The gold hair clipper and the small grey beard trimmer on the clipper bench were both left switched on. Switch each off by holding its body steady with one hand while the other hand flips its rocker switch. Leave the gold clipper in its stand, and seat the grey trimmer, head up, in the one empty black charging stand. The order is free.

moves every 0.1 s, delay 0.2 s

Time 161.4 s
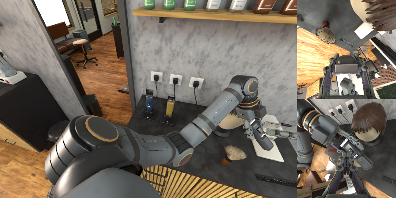C543 R611601307448558562581556516000e580594223 L609615317548583472580472553043e521605294

hold
hold
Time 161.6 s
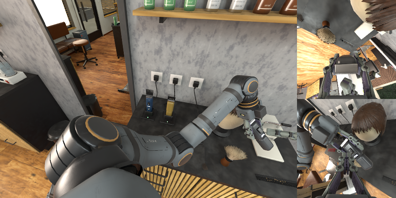C543 R611601307448558562581556516000e580594223 L609615317548583472580472553043e521605294

R497498498 L498498499
R497497497
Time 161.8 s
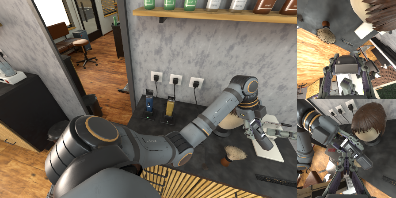C543 R611601307448558562581556516000e581594223 L609615317548583472580472553043e521605294

L498498499
hold
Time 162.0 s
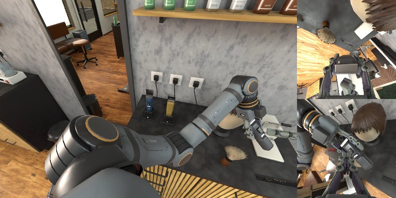C543 R611601307448559562581556516000e580594223 L609615317548583472580472553043e521605294

hold
R498505503
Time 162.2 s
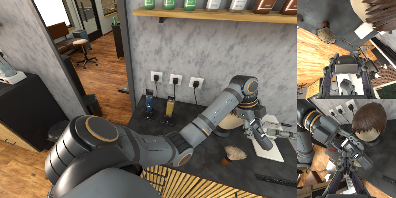C543 R611600307448559562581556516000e580594223 L609615317548583472580472553043e521605294

R497511506
R496514509
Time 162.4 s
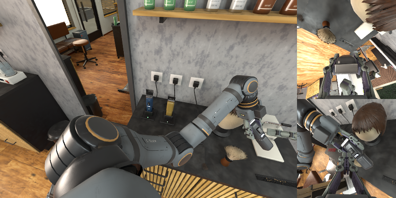C543 R611601307448559562581556516000e580595223 L609615317548583472580472553043e521605294

R496514509
R496512508
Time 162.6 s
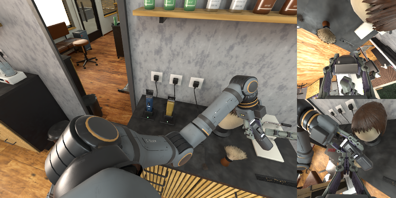C543 R611604309447558562581556516000e580594224 L609615317548583472580472553043e521605294

R496510507
R497508506
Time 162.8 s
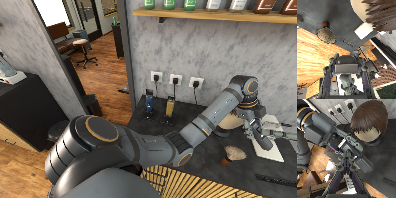C543 R610606310447558562581556516000e579594224 L609615317548583472580472553043e521605294

R496508506
hold
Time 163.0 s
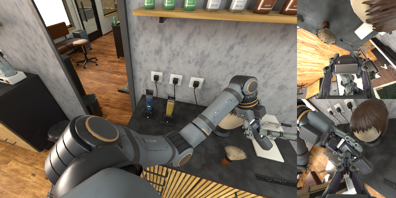C543 R610607311447558562581556516000e579594225 L609615318547584472580472553043e521605294

hold
hold
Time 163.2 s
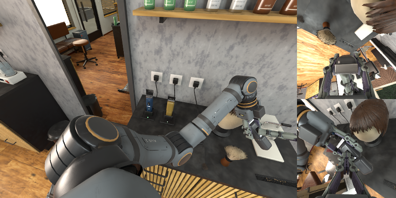C543 R610608311447558562581556516000e579594225 L609616318547584473580473554043e521605294

R497503502
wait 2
R498496497
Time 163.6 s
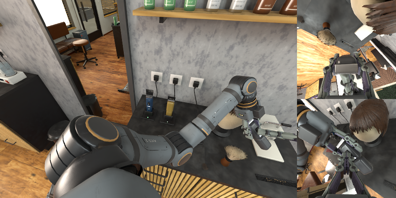C543 R610608311447558562581556516000e579594225 L609616318547584473580473554043e521605294

R500488491 L499493496500502498500
R505476481501501500500 L495493500503505497500
R510466473502501499500 L489495507507510497500
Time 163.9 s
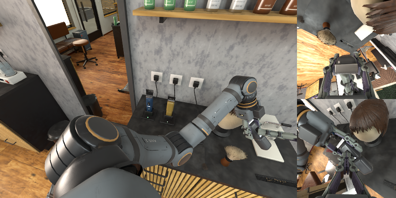C543 R610607311448558562581556516000e579594225 L609615318547583472580472553043e521605294

R516462473505497496500 L481497516513517495500
R518466481507492492500 L474497523519523494500
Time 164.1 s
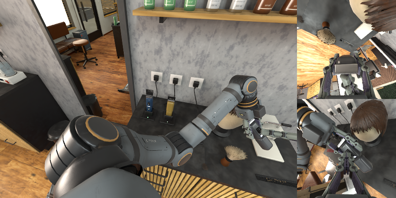C543 R612602307448558563582556516000e580595223 L608615318548583473582469549043e520605294

R514477498509484487500 L469499529523528492500
R506489515510478483500 L466501532525531492500
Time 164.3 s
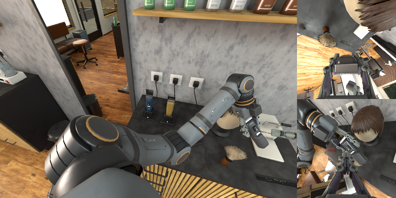C543 R615597304448558563583552520000e583593222 L605614322547584475585463536043e518606297

R500498526510475480500 L465505532525534492500
R496501528509475479500 L465508530525535493500
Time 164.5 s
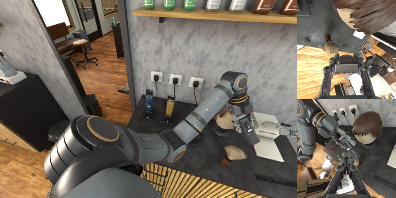C543 R617594306446559560584541535000e586587223 L598615328548586480588454510043e515608299

R495501523508479481500 L465512526525535495500
R495501515506484485500 L466515522525535497500
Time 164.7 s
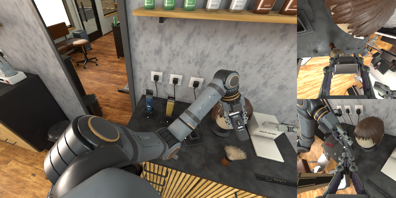C543 R617594309444561556583533546000e587579227 L594616332547586482587451493043e510609302

R496500507504491490500 L467517518525535499500
R498499501502496495500 L469519515525535500500
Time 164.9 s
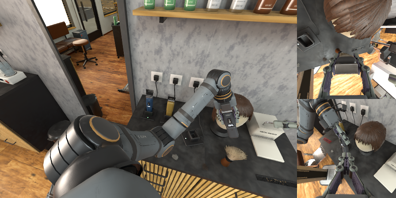C543 R616595313445565552579522557000e587571229 L587619337546588485580452464043e506611304

R498499499 L470522513525535501500
L470524512525535501500
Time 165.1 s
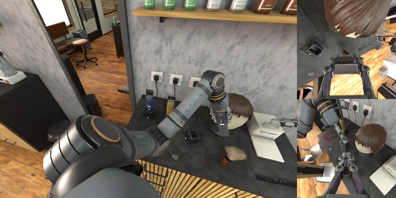C543 R616595314445566551578519559000e587569230 L583622340543589489571459442043e502613305

L471526511525534501500
L472527510525534501500
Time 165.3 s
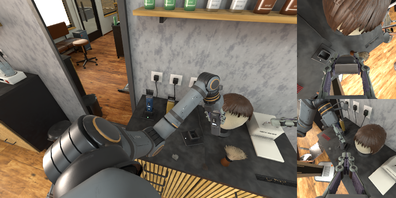C543 R616595314445566551578519559000e587569230 L579626341542591493561466429043e497615305

L474527510525533500500
L476527509523531500500
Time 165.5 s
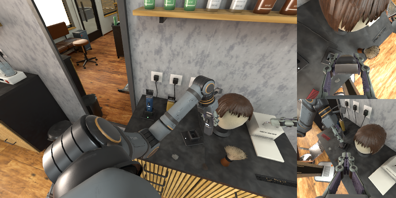C543 R616595314445566551578519559000e587569230 L575630343541591497546477414043e492618304

L481526506518524500500
L487524503512516500500
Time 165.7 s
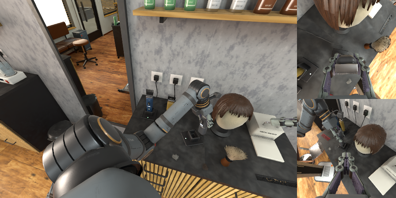C543 R616595314445566552579519559000e587569230 L570636346541591504526492404043e487620303

L493517501
L497508499503503500500
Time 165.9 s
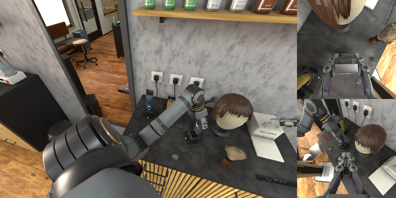C543 R617595314445566552579519559000e587569230 L568640346541591506518498402043e483621302

hold
L500499498
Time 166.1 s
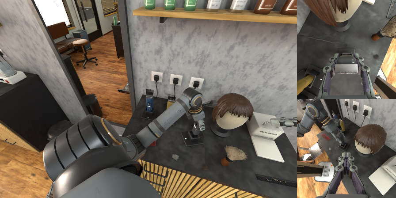C543 R616595314445566552579519559000e587569230 L568642346541591507516500401043e481622302

hold
L499498499
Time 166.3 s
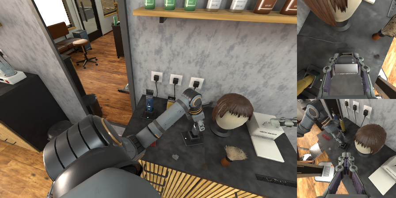C543 R616595314445566552579519559000e587569230 L568642346541591507516500401043e481622301

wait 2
R498499496
hold
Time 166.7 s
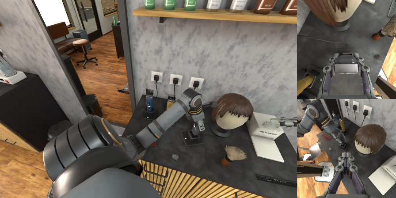C543 R616595314446566552579519559000e587569230 L568642346541591507516500401043e481622301

hold
hold
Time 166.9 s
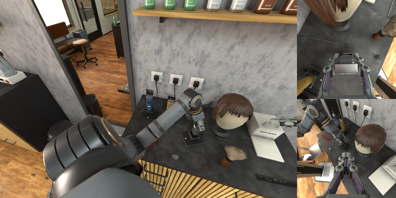C543 R617595314446566552579519559000e587569230 L568642346541591507516500401043e481622301

hold
L499499498
L500501498
L500504498
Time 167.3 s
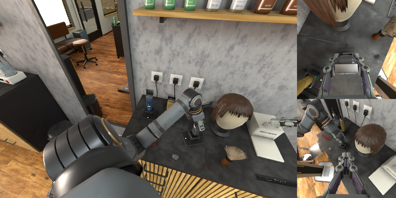C543 R617595314445566552579519559000e587569230 L568642346541591507516500401043e481622301

L500505498
L499506499
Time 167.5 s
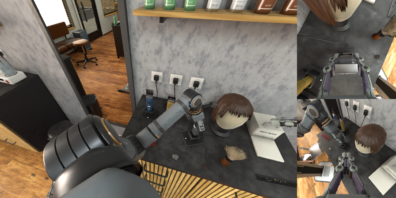C543 R617595314445566552579519559000e587569230 L568643346541591507516500401043e481622301

L499506499
L499506499
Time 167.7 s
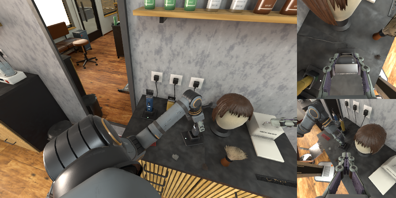C543 R617595314445566552579519559000e587569230 L568644346541591507516500401043e481623301

L499506498501500500500
L499505498
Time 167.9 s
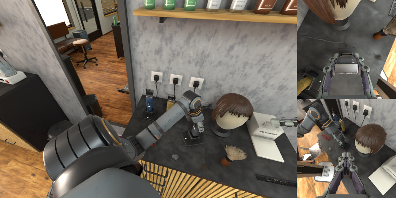C543 R617595314446566552579519559000e587569230 L568646346541591507516500401043e481623300

L499505498
L499505498
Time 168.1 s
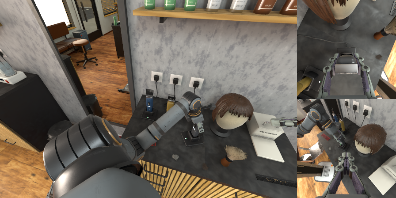C543 R617595314446566552579519559000e587569230 L568647346541591507516501401043e480623300

L499506499
L499506499
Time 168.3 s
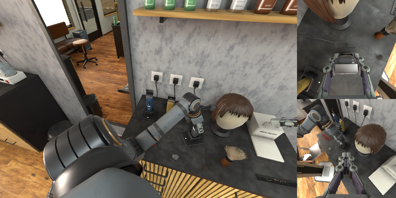C543 R617595314446566552579519559000e587569230 L568648346541591507516501401043e480623299

L499506499
L499506498
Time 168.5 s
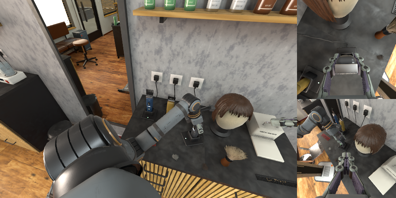C543 R617595314446566552579519559000e587569230 L568650346541591507516501401043e480624299

L499506498
L499505498
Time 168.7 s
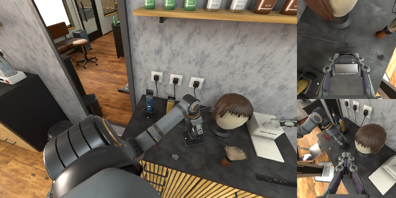C543 R617595314446566552579519559000e587569230 L568651346541591507516501401043e480624298

L499505499
L499505499
